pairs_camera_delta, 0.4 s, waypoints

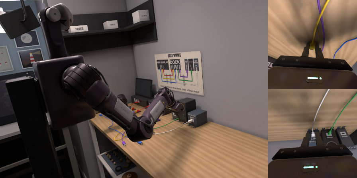R 291 174 1132, 58 70 42, -49 -11 86, 21. L -62 244 1428, 12 80 59, -99 16 -2, 20. Base. Camera 554, -15 -96 -22

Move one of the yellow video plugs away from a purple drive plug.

R: position x=+0 y=+0 z=+0 | L: position x=-24 y=-22 z=-11 rotation rx=-0.6 ry=-4.5 rz=-1.1 grip=-20 | base forward=+0 left=+0 turn_left=+0.0
